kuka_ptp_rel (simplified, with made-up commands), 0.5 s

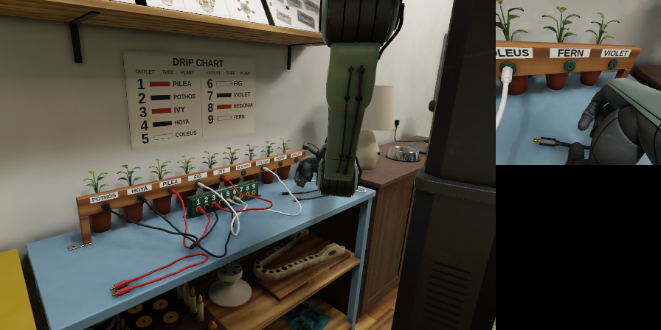R joints 69 23 76 31 -69 -11, 436 -533 828, 32 25 -91, 60 -80 0, 11, tips 22 35 129, 24 77 130, 8 52 89, -13 48 80. Torso joints 655. Base. Camera -109 573 1263, 56 -78 -28, -81 -59 1

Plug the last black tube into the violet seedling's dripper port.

PTP_REL {A1 -2.11, A2 0.81, A3 -4.91, A4 2.11, A5 2.13, A6 -4.51}
GRIP(10.8)
